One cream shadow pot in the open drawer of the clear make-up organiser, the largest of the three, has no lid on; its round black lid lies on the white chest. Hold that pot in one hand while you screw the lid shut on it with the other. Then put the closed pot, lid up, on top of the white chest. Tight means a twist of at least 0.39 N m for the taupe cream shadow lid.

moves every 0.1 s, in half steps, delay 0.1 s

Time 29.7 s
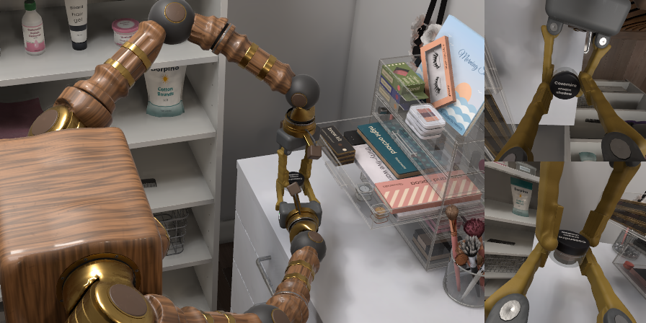C536 R541771610489500599599500511038e520756484 L542765605500600500419500441043e469678615

L494496499
hold
hold
hold
L496500501502528499500
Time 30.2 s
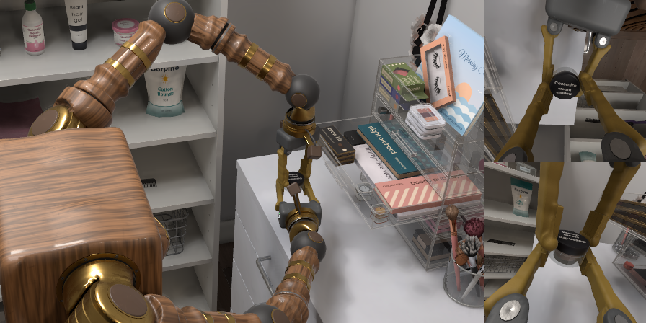C536 R541771610489500599599500511038e520756484 L542765605500600500419500441043e469678615

L497502500502558499500
L496502501502594499500
L496504501500614500500
L494504499500628500500
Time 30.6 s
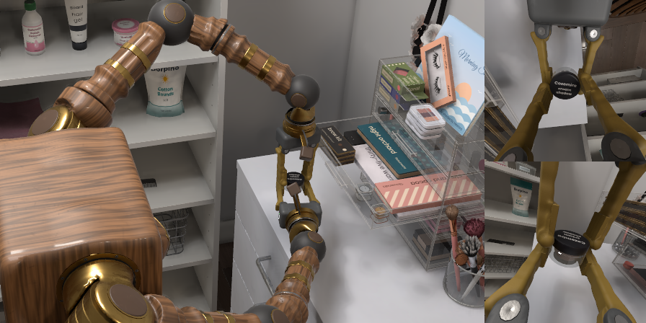C536 R541771610489500599599500511038e520756484 L542765605500600500406500467043e469680616

L494502499500634500500
L494502499502636499500
L494502499502636499500
L494502499503636500500
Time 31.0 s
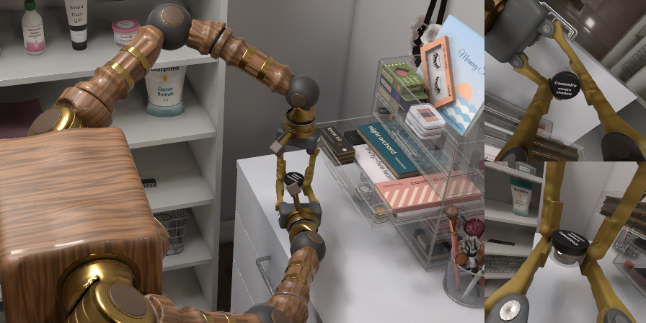C536 R541771610489500599599500511038e520756484 L542765605501600500415501553043e467685620

L494502499501636502500
L493504500501636502500
L493504500501634502500
L493504500503634500500
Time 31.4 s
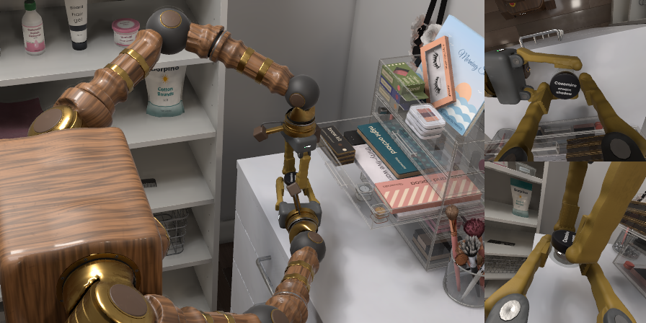C536 R541771610489500599599500511038e520756484 L542765605501600500471501596043e467688622

L493502500503636500500
L493502500503636500500
L494504502503636500500
L494504502503636500500
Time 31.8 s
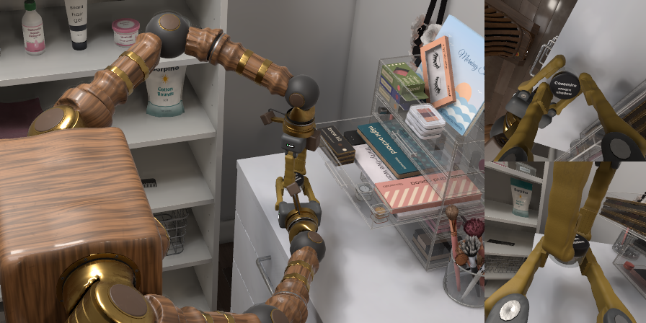C536 R541771610489499599599500511038e519756485 L542766605501600499550500587043e467691623

L496504501503636500500
L496502501502636499500
L496502501502632499500
L494502502502616499500
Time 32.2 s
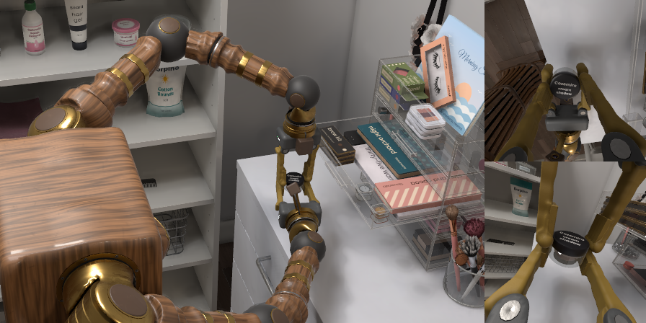C536 R541771610489500599599500511038e520756485 L542766605500600500597500523043e467693624

L494504502502596499500
L496504501502574499500
L496504501502558499500
L496504501502544499500
